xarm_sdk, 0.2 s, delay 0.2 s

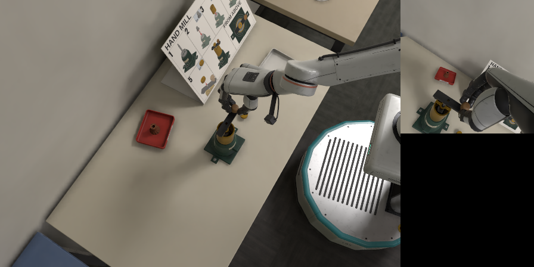R 650 205 1025, 5 8 -100, 98 -17 4, 12, tips 22 49 176, 34 82 178, 8 83 178, -15 61 80, -31 60 72. Camera 540 695 2119, 16 -32 -94, -93 -36 -3
arm.set_servo_cartesian([650.3, 205.4, 1025.0, 178.0, -5.0, 80.4])
arm.set_gripper_position(77)
arm.move_thumb(21.8, 49.1, 176.0)
arm.move_index(33.8, 82.4, 178.0)
arm.move_middle(8.2, 82.9, 177.6)
arm.move_ring(-14.6, 60.8, 79.6)
arm.move_little(-31.4, 59.7, 72.1)

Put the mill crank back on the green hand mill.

arm.set_servo_cartesian([650.9, 205.1, 1020.1, 177.0, -5.8, 80.7])
arm.set_gripper_position(0)
arm.move_thumb(24.7, 72.5, 168.0)
arm.move_index(31.2, 69.9, 173.5)
arm.move_middle(7.9, 71.9, 172.7)
arm.move_ring(-14.9, 61.3, 79.4)
arm.move_little(-30.8, 59.7, 72.0)
